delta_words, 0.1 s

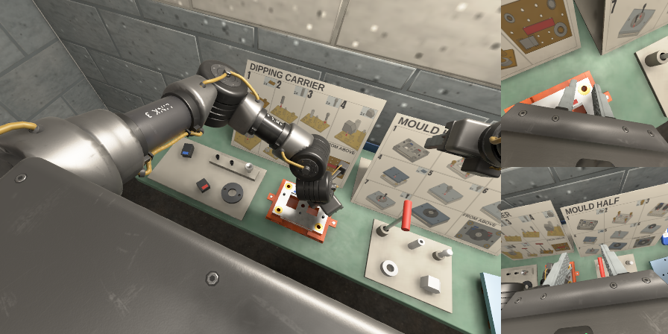R 374 366 266, 21 82 53, 93 0 -37, 60. L 235 679 302, 42 88 23, 47 0 -88, 30. Base. Head 25 58. Camera 730, 0 85 53, 100 0 0

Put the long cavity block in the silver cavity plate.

R right 0 L right 0 open 8 B500500500 E499500
